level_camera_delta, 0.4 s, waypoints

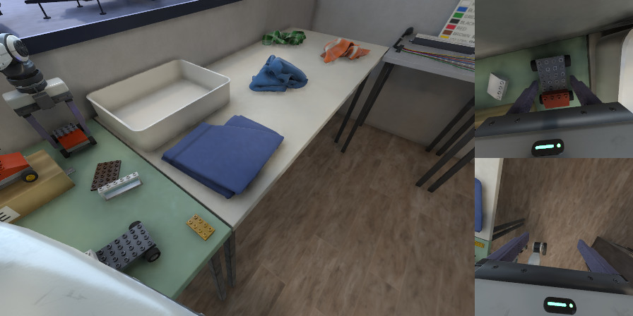R 443 155 206, 0 100 0, 90 0 -44, 128. L -528 434 507, 0 100 0, 68 0 74, 84. Base. Head 24 46. Camera 463, 0 73 69, 100 0 0

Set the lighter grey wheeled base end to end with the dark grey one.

R500500500 L500500500500500500468 B500500500
